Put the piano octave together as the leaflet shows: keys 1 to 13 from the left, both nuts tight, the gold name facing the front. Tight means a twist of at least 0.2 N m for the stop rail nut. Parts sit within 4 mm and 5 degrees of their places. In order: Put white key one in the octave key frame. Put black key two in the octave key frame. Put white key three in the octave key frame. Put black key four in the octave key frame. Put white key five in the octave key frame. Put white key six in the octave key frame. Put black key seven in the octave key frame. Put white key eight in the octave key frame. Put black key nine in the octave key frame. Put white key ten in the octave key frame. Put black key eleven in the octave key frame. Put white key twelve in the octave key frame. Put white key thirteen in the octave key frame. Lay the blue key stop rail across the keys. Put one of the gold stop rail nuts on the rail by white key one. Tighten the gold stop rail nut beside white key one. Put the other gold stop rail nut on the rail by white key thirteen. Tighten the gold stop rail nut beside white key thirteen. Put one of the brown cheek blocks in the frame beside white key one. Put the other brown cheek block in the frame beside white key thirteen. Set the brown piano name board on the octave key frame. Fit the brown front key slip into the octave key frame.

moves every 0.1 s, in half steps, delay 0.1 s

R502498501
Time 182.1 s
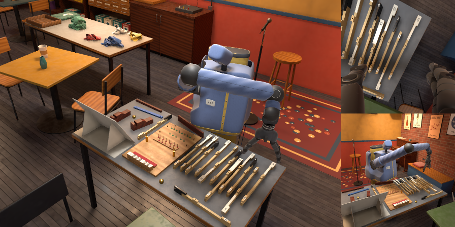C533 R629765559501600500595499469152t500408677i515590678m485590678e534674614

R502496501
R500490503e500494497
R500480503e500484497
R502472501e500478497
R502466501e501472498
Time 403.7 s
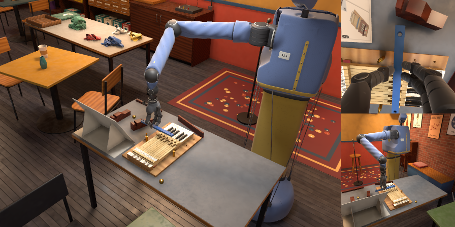C533 R479793663501600498562501578016t500479676i515518678m485518678e512658756

R525490410500502500500
R519500435500502500500
R512514465t500507498i500493498m500493498
R506512490t500492506i500505504m500506504
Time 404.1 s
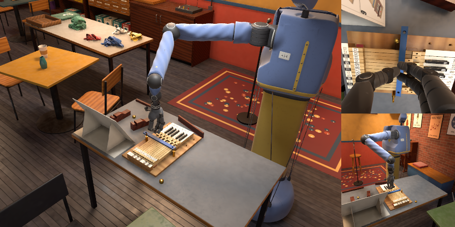C533 R484791643501600499564500577000t500494671i515507674m485507674e509659739

R503504500t500493506i500504504m500504504
R502496501499502502500t500496504i500501503m500502503
Rt500502501i500498501m500498501
Rt500502500i500499500m500499500
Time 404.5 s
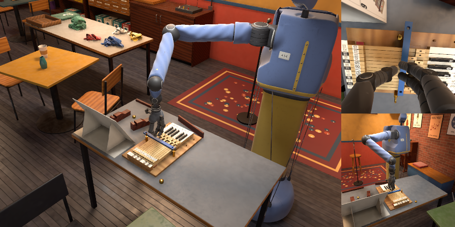C533 R485794641501600498564501577000t500488676i515510678m485510678e509659737

R502496501t500503499i500498499m500498499
R496498510t500498499i500503499m500503499
R491500519500502500500t500490500i500511500m500510500
R487502531502502501500t500485501i500516501m500515501
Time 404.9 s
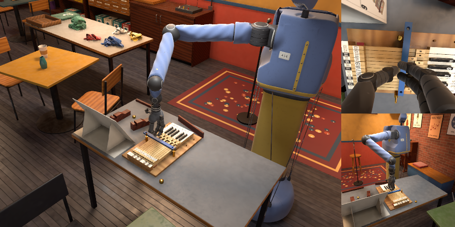C533 R484794642500600498564501577000t500490676i515508677m485509677e509659738

R483504535502502501500t500487501m500512501
R481504537502502501500
R480504538502504501500
R484502531
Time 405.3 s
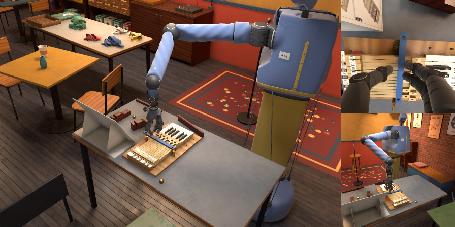C533 R480795649500600499565501576025t500475677i515523678m485523678e510660742

R490500521
R496498510
hold
hold
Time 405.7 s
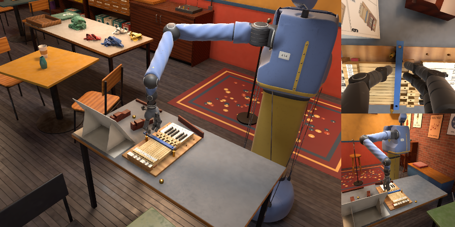C533 R477796654500600500566500575027t500474677i515524678m485524678e510660745

hold
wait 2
R503504503501500498500
R503514503
R502520501
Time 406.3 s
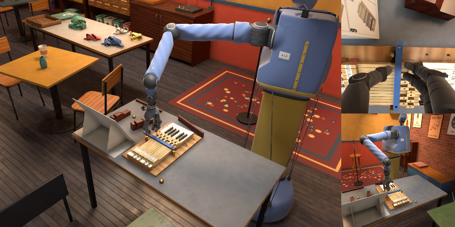C533 R477797654500600500566499575027t500474677i515524678m485524678e510660745

R502522501
R503522503
R504522501
R504518501
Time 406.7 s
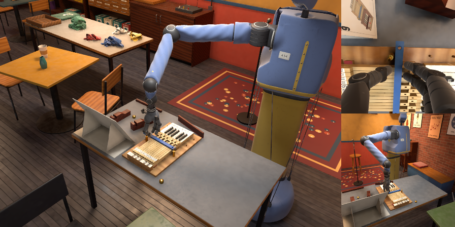C533 R477803655501600501566499575027t500474677i515524678m485524678e510662743

R503514503
R502506501
hold
hold
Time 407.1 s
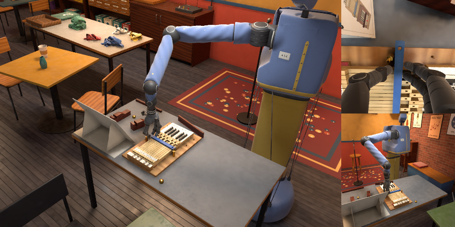C533 R477806655500600500566499575027t500474677i515524678m485524678e510663741

Rt500505500i500495500m500495500
hold
Rt500505500i500495500m500495500
Rt500501500i500495500m500499500
Rt500504499i500497499m500497499
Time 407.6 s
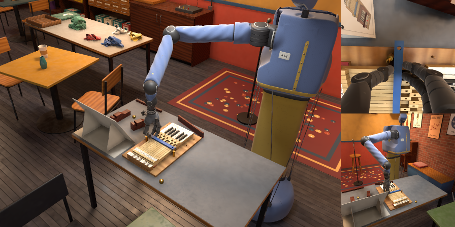C533 R477806655500600500566499575019t500478677i515520678m485520678e510663741

Rt500513495i500491496m500490496
Rt500521491i500485494m500484494
Rt500523489i500483493m500483493
Rm500482493
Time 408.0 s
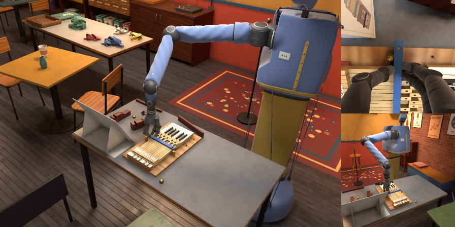C533 R477806655500600500566499575016t500480676i515518678m485519678e510663741

Rt500522490
Rt500521491i500483493
hold
hold
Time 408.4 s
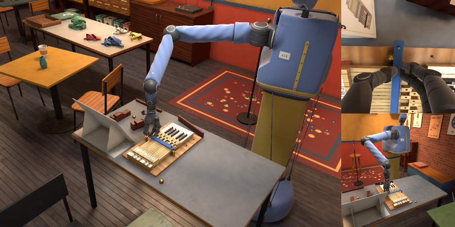C533 R477805654500600500566500575004t500487673i515514676m485514676e510663742

R503500503
R503494503t500516493i500488496m500489496
R502482501
R503470500e498488496
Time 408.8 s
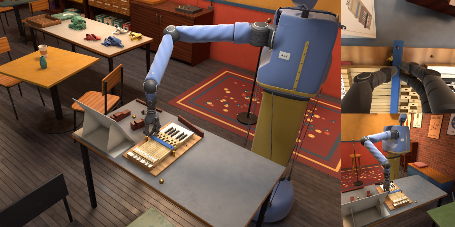C533 R477805655500600500566500575003t500486674i515512676m485512675e510663742

R504460501t500518491m500489496
R504458501
R504462501
R503466500
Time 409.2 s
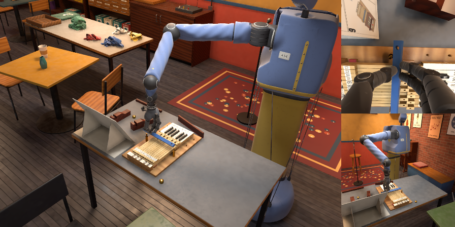C533 R477797654500600500566500575003t500487674i515512676m485512676e510660744

R502474501
R502484501
R503490500
Rt500519490m500489496
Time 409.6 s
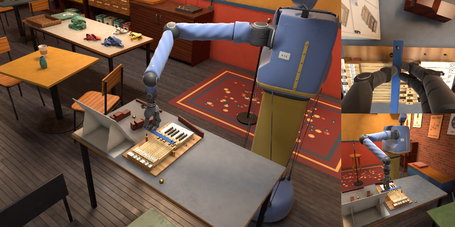C533 R477793655500600500566500575003t500487674i515512676m485512676e510659746

hold
hold
R506492490501498498500
R510490477503496500500
R513494466504496498500
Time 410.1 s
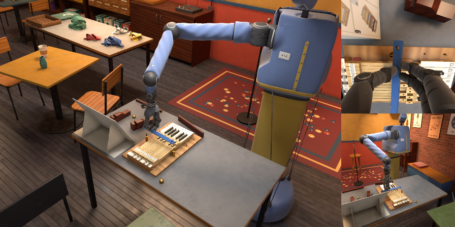C533 R477792653501600501566499575003t500487674i515512676m485513676e510659745

R514500462503496497500
R509510474501496498500
R507518492
R503512503
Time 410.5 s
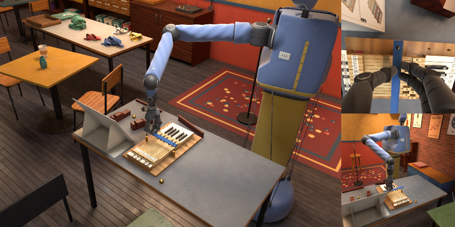C533 R479793646502600503564496577003t500487674i515512676m485512676e509660737

hold
Rt500520490i500490497
hold
hold
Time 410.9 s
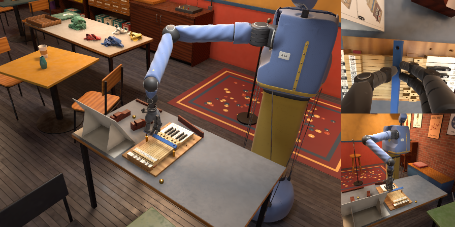C533 R479795647502600503563496577003t500487674i515513676m485513676e509660736

hold
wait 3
R503502500
R503510500
R503516500t500520489m500489496
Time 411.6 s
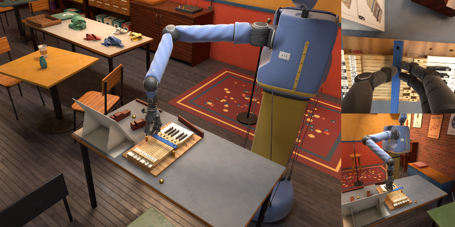C533 R479796646502600503563496577003t500487674i515513677m485513676e509660736

R503518500498500499500
R506524502t500517492i500486495m500486495
R505522504
R505524504
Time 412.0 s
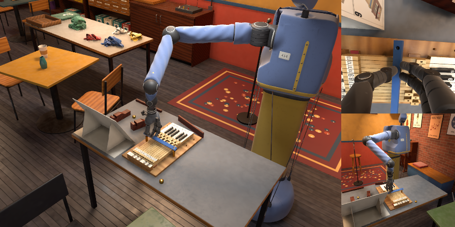C533 R479799646502600502563497577004t500487674i515513677m485513676e509662734

R505528504
R505530504
hold
R505528504
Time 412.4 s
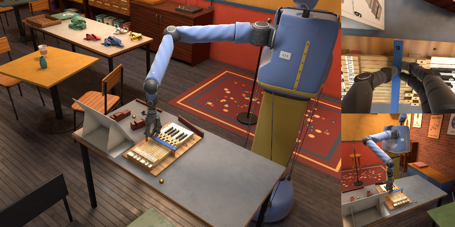C533 R479800646502600501564498577004t500487674i515513677m485513676e509662734

hold
R505528504501500498500
R506528505493500505500
R509528508485498511500
R508528509483498514500
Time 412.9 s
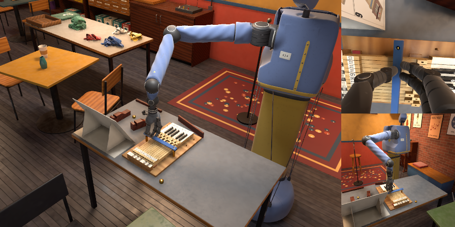C533 R479800646498600497564503577004t500488674i515514677m485514676e509662737

R509526508481500516500
R508520507480500514500
R507502504480500514500
R507504504484500512500
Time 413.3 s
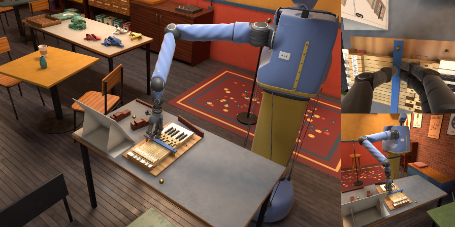C533 R480804647487598483562521576004t500487674i515513677m485513677e511663751

R506504502486498509500
R504508501490498505500t500518491
R504510501495500503500
R503514500
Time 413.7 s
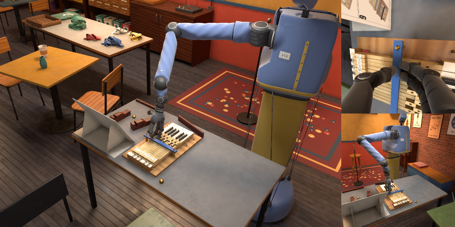C533 R480804647480595476560531574003t500487675i515513677m485512677e513663758

R503516500
R503518500
hold
hold
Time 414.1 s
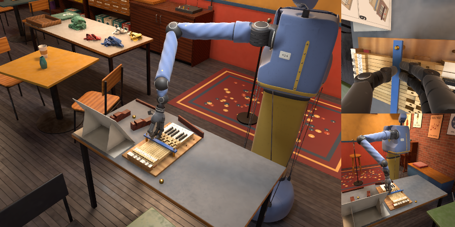C533 R480804647479594474560533573003t500487675i515512677m485512677e513663759

Rt500510496i500493497m500493497
Rt500500501i500499500m500499500
Rt500498500i500501500m500502500
Rt500497500i500503500m500503500
Rt500496501i500503500m500503500
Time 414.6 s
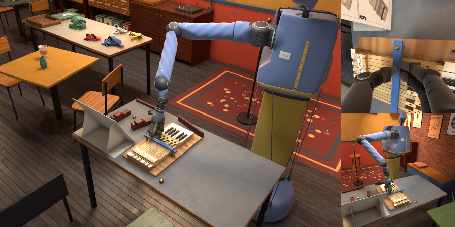C533 R480804647479594474560533573005t500486674i515513677m485513677e513663759

Rt500493502i500505500m500506500
Rt500490504i500506501m500508502
Rt500487505m500509503
Rt500486506m500511504
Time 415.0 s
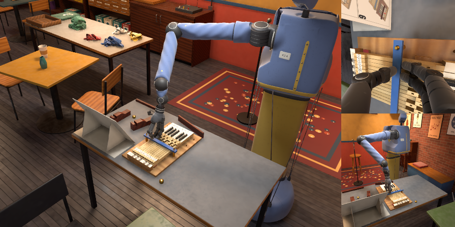C533 R480805647480595474560533573010t500485672i515519677m485515675e513663759

Rt500487505m500512504
Rt500493502m500514504
Rt500502500m500515505
Rt500506498m500517505
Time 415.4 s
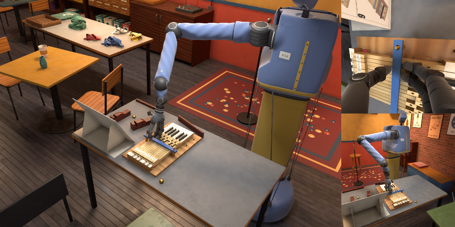C533 R480805647481595475560531573026t500470678i515521678m485515675e513663758

R505504504t500506498m500518505
R505494504m500519506
R505480504503500500500m500519505
R504466501510500495500t500501500m500516504e494490482
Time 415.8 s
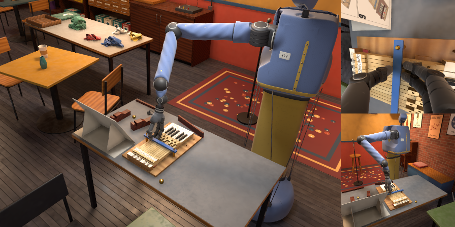C533 R480804647481595475560531573023t500475677i515522678m485520678e513663759

R502458494520500486500t500497500i500504501m500516502e486488449
R501458487532500478500t500497500m500503499e479492405
R500464484534500476500i500503500m500492497
R501472487526500483500m500489497
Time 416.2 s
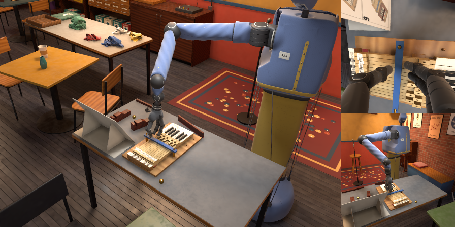C533 R480797646491599488562514577035t500474677i515524678m485537681e511661749

R501484496518502489500m500492498
R503490503
Rm500498500
hold
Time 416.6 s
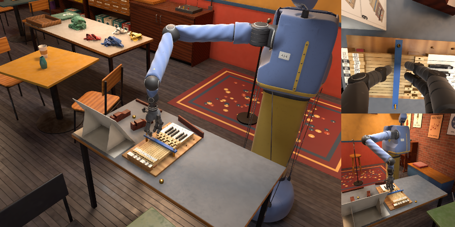C533 R480794645501600501564499577031t500473677i515525678m485527678e509660738

R503498500
hold
hold
R503500500
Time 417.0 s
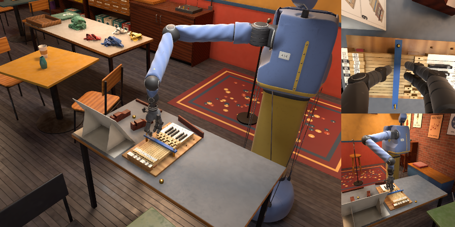C533 R480794645501600502564498577030t500473677i515525678m485526678e509660737

hold
R502498501
hold
hold
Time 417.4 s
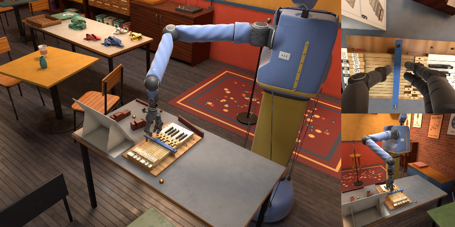C533 R480794645501600502564498577030t500473677i515525678m485526678e509660736

R503484500t500496500i500505500m500504500
R504472495t500495500m500505500
R507470480
R511480460
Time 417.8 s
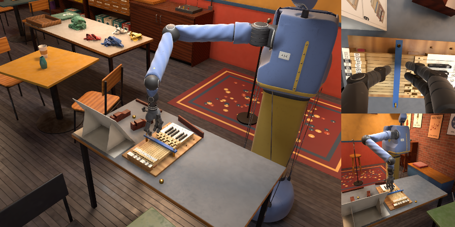C533 R480792644501600501564498577036t500470677i515529678m485528678e509659737

R516496429
R520510406e496508401
R521518394
R523518388499498502500
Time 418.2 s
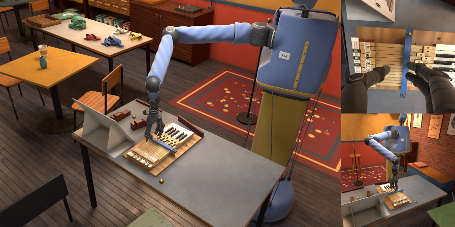C533 R482791630501600502564498577040t500468677i515530678m485530678e508660724

R526518388
R525516389
R523516388
R523518391497500503500e526522390
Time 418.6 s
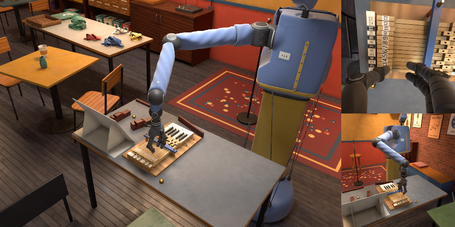C533 R486796605501600502563498577040t500468677i515530678m485531678e510664699

R523518388e533520386
R522516392
R523516398
R519514414
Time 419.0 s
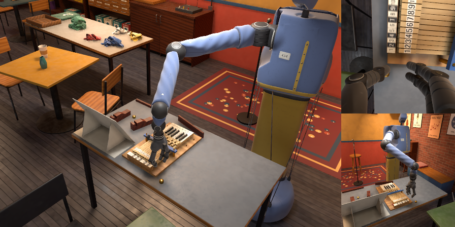C533 R491801580501600501563499578040t500468677i515530678m485531678e517668674

R514508438
R509502465
R506498484
hold
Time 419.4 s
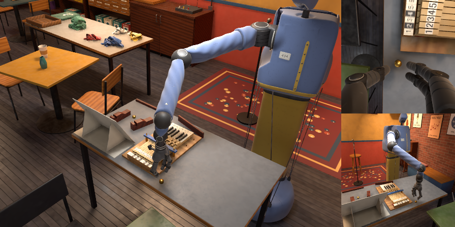C533 R493803565500600501563499578040t500468677i515530678m485531678e524672660

hold
hold
hold
hold
R503496503
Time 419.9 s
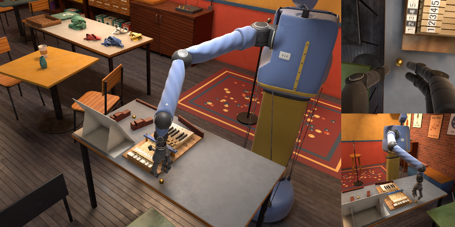C533 R494804564500600500563500578040t500468677i515530678m485531678e524672659

R503494503
R503494503
hold
hold
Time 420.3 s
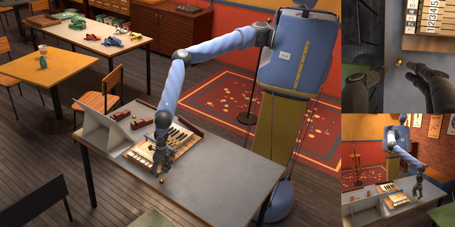C533 R494803564500600500563500578040t500468677i515530678m485531678e524672659

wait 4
R503504503
R504514501499502502500
R504522501
R504526501
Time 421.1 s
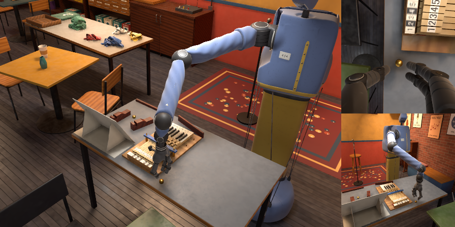C533 R494805564500600500564500577040t500468677i515530678m485531678e524673659

R503528503
R504526501
R502524501
R503524503
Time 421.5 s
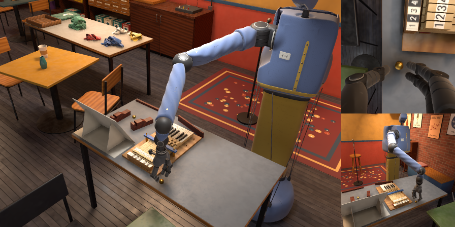C533 R494812564500600500564500577040t500468677i515530678m485531678e525677658

R503524503
R502522501
R504518501
R504514501
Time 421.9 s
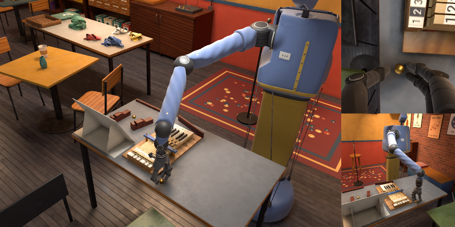C533 R494817565500600500564500577040t500468677i515530678m485531678e527681656

R503506500
hold
R503504503
hold
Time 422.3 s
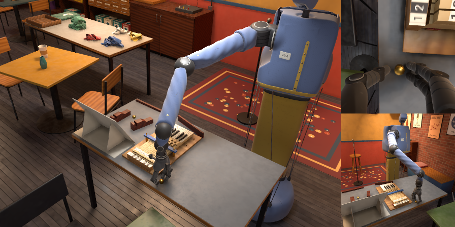C533 R494819564500600500564500577040t500468676i515530678m485531678e528682655

hold
R503500503
R503496503t500504500i500497500m500496500
Ri500496500
Rt500505500i500496500m500495500
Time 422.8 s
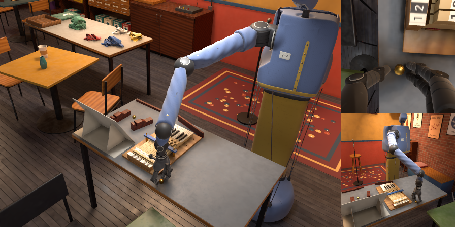C533 R494819564500600500564500577039t500469676i515530678m485530678e527682656

Rt500505500i500496500m500496500
Ri500496500m500496500
R503496500t500505500i500496500m500496500
Rt500504500i500496500m500496500
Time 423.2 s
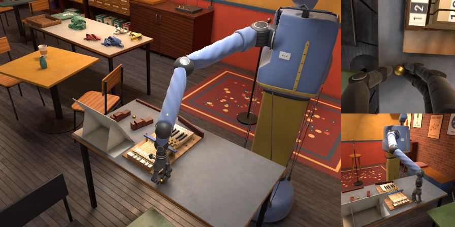C533 R494819565499600500564501577027t500475676i515525678m485525678e527682656

Rt500504500i500496500m500496500
R503496503t500504500i500496500m500496500
Rt500504500i500496500m500496500
Rt500501500i500500501m500501500
